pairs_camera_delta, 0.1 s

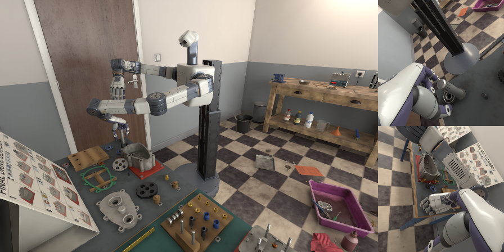R -408 -162 1093, -1 91 41, 16 41 -90, 96, tips 15 -12 123, 21 106 124, 4 106 125, -13 107 122, -28 104 102. L -401 56 1060, -1 91 41, -71 29 -65, 27, tips 15 -18 125, 15 -76 125, 6 -44 74, -10 -40 66, -22 -39 60. Base. Camera 1379, 1 -91 -41

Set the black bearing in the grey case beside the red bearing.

R: position x=+0 y=+0 z=+0 thumb thumb_x=+0 thumb_y=+0 thumb_z=+0 index index_x=+0 index_y=+0 index_z=+0 ring ring_x=+0 ring_y=+0 ring_z=+0 little little_x=+0 little_y=+0 little_z=+0 | L: position x=-1 y=+13 z=+7 grip=-1 thumb thumb_x=+0 thumb_y=+0 thumb_z=+0 index index_x=+0 index_y=+0 index_z=+0 middle middle_x=+0 middle_y=+0 middle_z=-1 ring ring_x=+0 ring_y=+0 ring_z=+0 little little_x=+0 little_y=+0 little_z=+0 | base forward=+0 left=+0 turn_left=+0.0
